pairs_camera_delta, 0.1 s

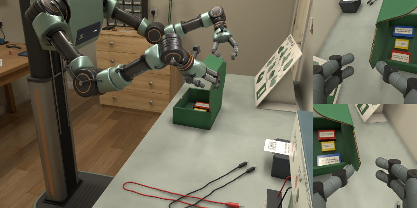R 178 -68 1093, 57 40 72, 79 -1 -62, 34, tips 0 -26 146, 12 25 146, -12 25 147. L 317 -213 1422, 10 90 -41, -96 19 20, 34, tips 0 26 145, 12 -25 147, -12 -25 146. Base. Camera 601, 0 -91 -41

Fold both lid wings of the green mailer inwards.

R: position x=+5 y=+10 z=+24 rotation rx=+0.1 ry=+0.6 rz=-0.2 grip=-9 thumb thumb_x=+0 thumb_y=+5 thumb_z=+0 index index_x=+0 index_y=-4 index_z=+0 middle middle_x=+0 middle_y=-5 middle_z=+0 | L: position x=-8 y=+24 z=-8 rotation rx=-0.4 ry=-0.2 rz=-0.7 grip=-9 thumb thumb_x=+0 thumb_y=-5 thumb_z=+0 index index_x=+0 index_y=+5 index_z=+0 middle middle_x=+0 middle_y=+5 middle_z=+0 | base forward=+0 left=+0 turn_left=+0.0
